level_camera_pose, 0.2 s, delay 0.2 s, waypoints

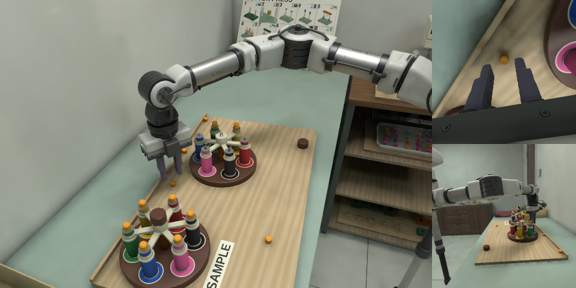R -136 518 612, 0 100 -1, 86 1 52, 29. Base. Camera 576, -3 58 81, 100 5 0
R466630403500600499586501552029 B500500500

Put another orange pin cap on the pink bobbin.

R466635403501600500586499552029
